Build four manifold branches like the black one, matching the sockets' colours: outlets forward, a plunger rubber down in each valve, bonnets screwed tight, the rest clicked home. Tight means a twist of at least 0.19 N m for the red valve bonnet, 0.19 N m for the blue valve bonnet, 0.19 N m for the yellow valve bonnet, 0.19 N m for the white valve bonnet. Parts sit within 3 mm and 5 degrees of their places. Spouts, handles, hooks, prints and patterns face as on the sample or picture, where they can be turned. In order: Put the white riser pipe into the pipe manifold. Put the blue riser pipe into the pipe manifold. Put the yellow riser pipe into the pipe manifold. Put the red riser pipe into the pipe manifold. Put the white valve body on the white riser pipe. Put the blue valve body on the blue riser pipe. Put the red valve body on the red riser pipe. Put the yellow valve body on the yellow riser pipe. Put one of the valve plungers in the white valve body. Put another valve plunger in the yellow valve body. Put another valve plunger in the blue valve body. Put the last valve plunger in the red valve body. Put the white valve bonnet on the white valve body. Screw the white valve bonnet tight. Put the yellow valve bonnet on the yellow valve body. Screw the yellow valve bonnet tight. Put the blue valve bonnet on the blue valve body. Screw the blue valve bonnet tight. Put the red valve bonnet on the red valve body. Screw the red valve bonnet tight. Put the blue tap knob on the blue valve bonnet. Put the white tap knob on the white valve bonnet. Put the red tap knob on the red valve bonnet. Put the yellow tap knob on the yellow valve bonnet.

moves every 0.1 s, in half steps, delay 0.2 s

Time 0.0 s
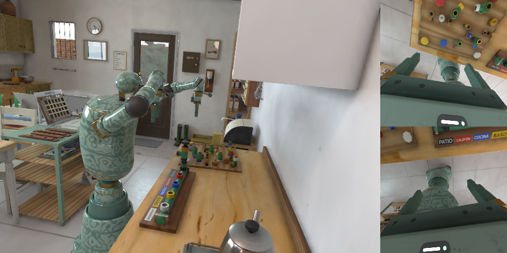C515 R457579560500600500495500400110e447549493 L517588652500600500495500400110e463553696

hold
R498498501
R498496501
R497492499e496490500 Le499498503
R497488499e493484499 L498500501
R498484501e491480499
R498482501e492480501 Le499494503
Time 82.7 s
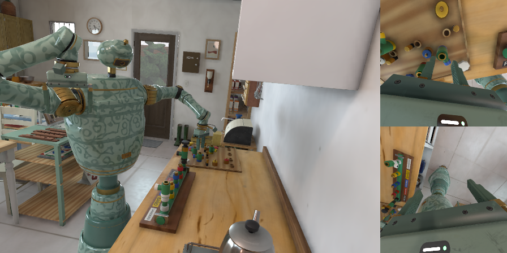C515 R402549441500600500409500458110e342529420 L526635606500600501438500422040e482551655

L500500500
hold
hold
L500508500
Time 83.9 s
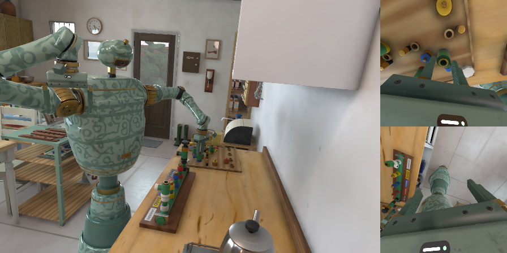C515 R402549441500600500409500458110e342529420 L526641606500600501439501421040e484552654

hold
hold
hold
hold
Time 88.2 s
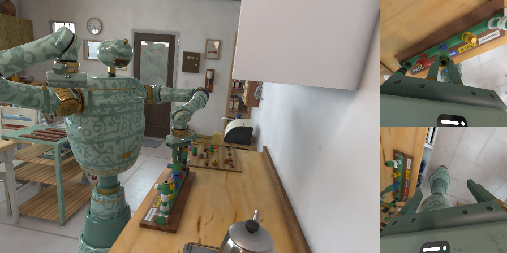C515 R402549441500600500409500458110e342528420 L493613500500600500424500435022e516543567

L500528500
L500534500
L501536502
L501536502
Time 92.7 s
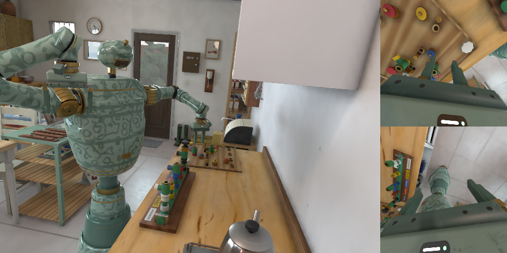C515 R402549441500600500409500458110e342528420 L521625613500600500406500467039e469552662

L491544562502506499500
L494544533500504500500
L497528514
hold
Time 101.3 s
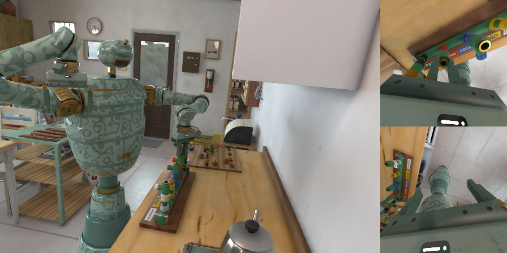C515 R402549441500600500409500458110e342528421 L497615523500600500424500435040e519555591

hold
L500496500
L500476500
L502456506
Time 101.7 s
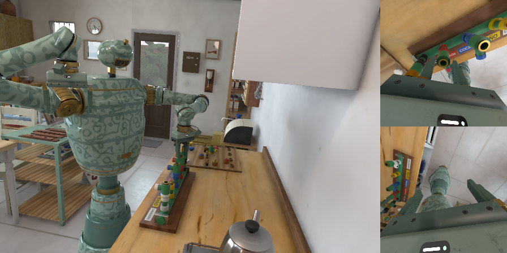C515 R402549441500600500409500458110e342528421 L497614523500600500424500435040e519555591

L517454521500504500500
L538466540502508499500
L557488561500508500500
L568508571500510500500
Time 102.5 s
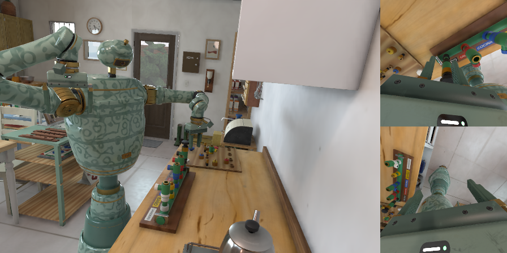C515 R402549441500600500409500458110e342528421 L517609544500600501418500443040e515553616

L563520584500512500500
L560520588502510499500
L555520587502510499500
L554520588499512498500
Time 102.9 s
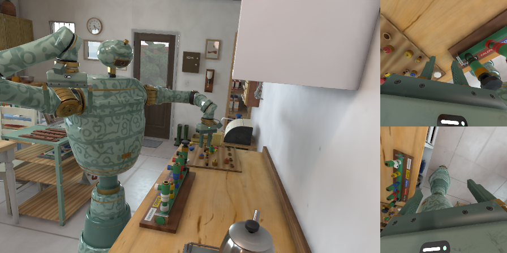C515 R402549441500600500409500458110e342528421 L531613563499600501413500450040e507554630

L549520592499512498500
L541520595502512499500
L536520598502512499500
L530518600500512500500
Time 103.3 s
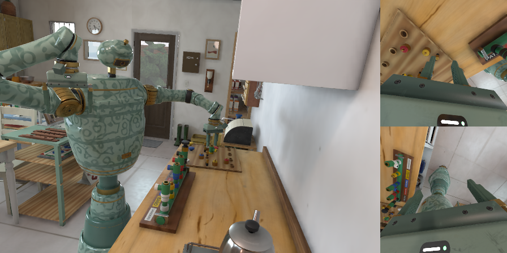C515 R402549441500600500409500458110e342528421 L542618583499600501409500458040e500554641

L522518601499512498500
L517520603499512498500
L511520606500512500500
L507518605502510499500
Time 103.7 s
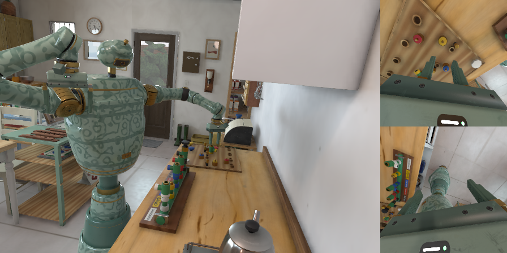C515 R402549441500600500409500458110e342528421 L547622606500600500406500467040e491551649

L506518604502510499500
L506520604500512500500
L504526600500512500500
L504532594501510497500
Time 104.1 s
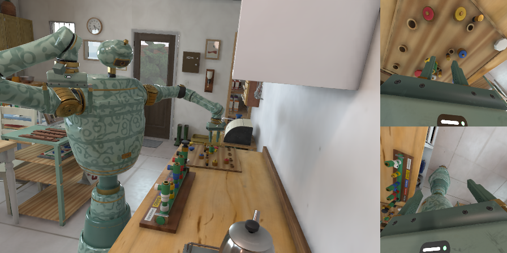C515 R402549441500600500409500458110e342528421 L548627629499600500403499475040e485548654

L502542568502508499500
L502544540500506500500
L502528514
L501508502
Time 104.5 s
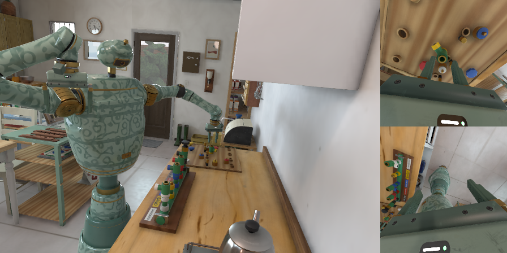C515 R402549441500600500409500458110e342528421 L549635645499600500402500481040e484549654

hold
hold
hold
L500508500
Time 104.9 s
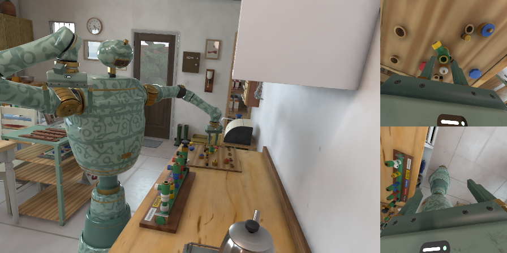C515 R402549441500600500409500458110e342528421 L549636645500600500402500481040e485549654

L500518500
L500520500
L500516500
L500510500
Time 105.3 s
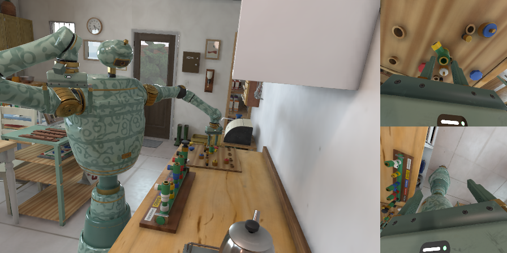C515 R402549441500600500409500458110e342528421 L549640645500600500402500481040e486550653

hold
hold
L498500501500500500460
hold
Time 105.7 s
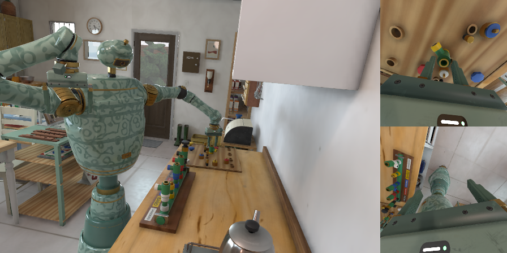C515 R402549441500600500409500458110e342528421 L549641645500600500402500481040e486551653

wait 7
L498500501
hold
hold
L498476501
L498454496500502500500
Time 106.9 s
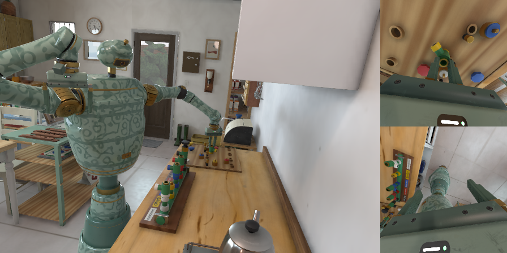C515 R402549441500600500409500458110e342528421 L549641645500600500402500481022e486550653

L500458468500512500500
L503476438500524500500
L508482419500532500500
L508482408500536500500
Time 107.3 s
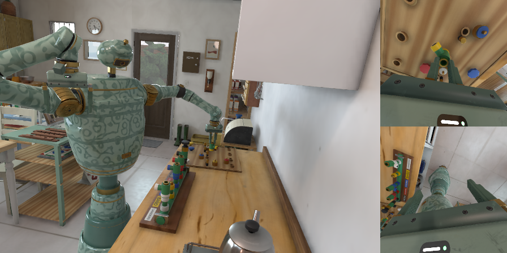C515 R402549441500600500409500458110e342528421 L549633639500600501400500490022e485549654

L507480406500536500500
L505480407500536500500
L505482407500536500500
L507482406497538499500
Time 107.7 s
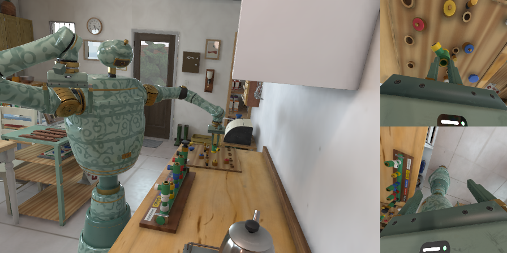C515 R402549441500600500409500458110e342528421 L551629618500600501402500518022e490551650

L507480406497538499500
L505480407500536500500e540508462
L503482408500536500500
L503480408500536500500
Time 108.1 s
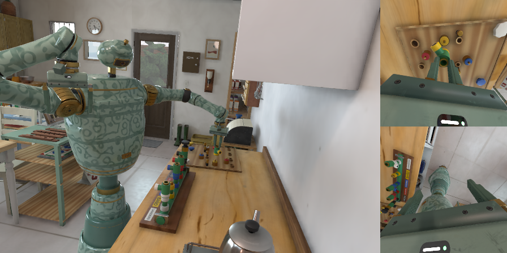C515 R402549441500600500409500458110e342528421 L552626597500600501411500545022e498554642

L498482410500536500500
L494480412498536501500
L490480413498538501500
L488482414500538500500
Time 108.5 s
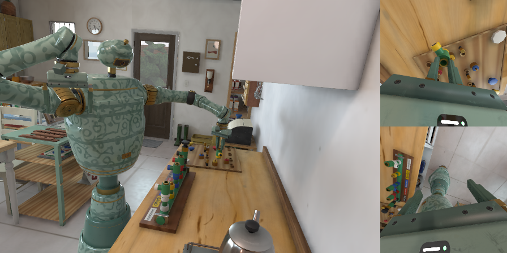C515 R402549441500600500409500458110e342528421 L552621577500600500427500568022e506556632

L483482416499536498500
L479480418499536498500
L475480417500536500500
L471480419500536500500
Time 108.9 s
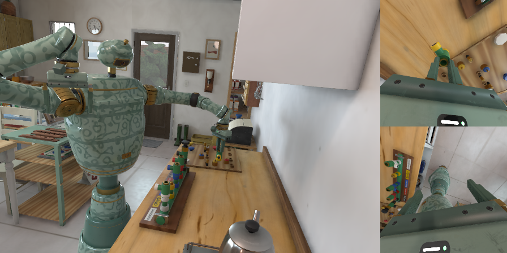C515 R402549441500600500409500458110e342528421 L549618558501600500449500586022e512557621

L470480422500536500500
L466480423498536501500
L460482424498538501500
L454482426500538500500
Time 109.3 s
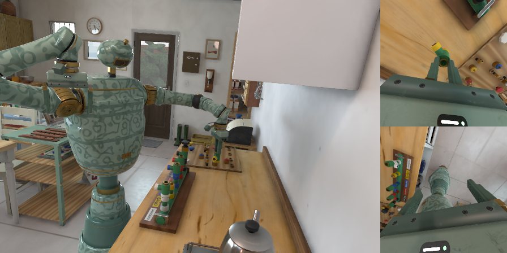C515 R402549441500600500409500458110e342528421 L542613540501600500475500597022e517557608

L452480427500536500500
L449480428500536500500e508488440
L446482431500536500500
L442480433500536500500
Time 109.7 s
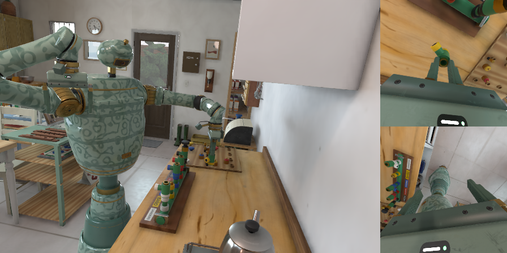C515 R402549441500600500409500458110e342528421 L532610524500600500504500600022e519556595

L438482433498536501500
L435480432498536501500
L436480433500536500500
L434480434500538500500
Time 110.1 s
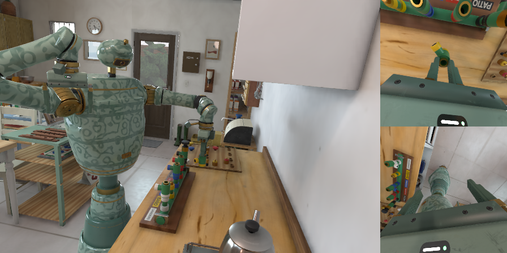C515 R402549441500600500409500458110e342528421 L519606509500600500531500595022e519554581

L434482434500538500500
L434480434500536500500
L434482434498536501500
L437488435498536501500
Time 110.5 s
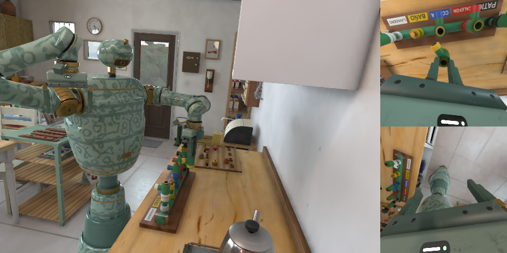C515 R402549441500600500409500458110e342528421 L504601494500600501557499582022e516552564

L438502439500536500500
L443518446500534500500
L463534463498526501500
L481544480498518501500
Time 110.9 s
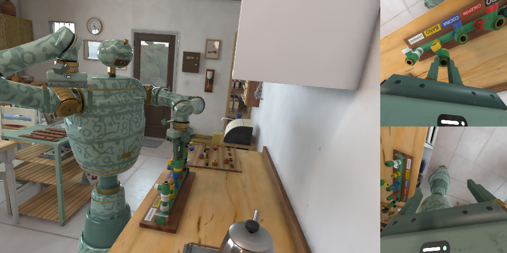C515 R402549441500600500409500458110e342528421 L491602480500600501577499563022e509554549

L493530494
L498510501
L500500500500500500500
hold
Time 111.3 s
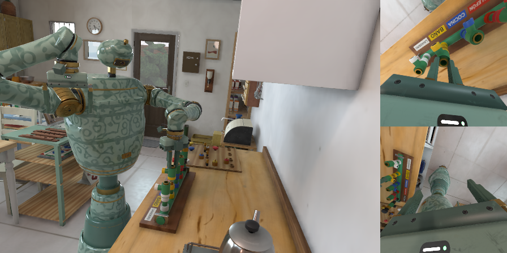C515 R402549441500600500409500458110e342528421 L488608477500600500582500557022e507559547

hold
L501498502
hold
hold
L501498502
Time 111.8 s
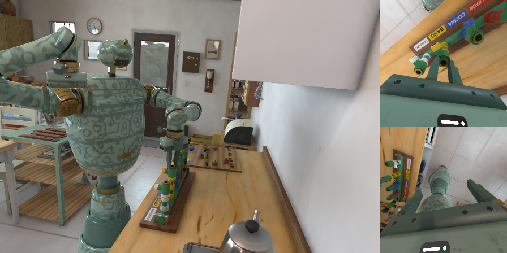C515 R402549441500600500409500458110e342528421 L488608477500600500582500557022e507559547

hold
L499498503
L499498503
hold
L500504500
L498514501500498500500
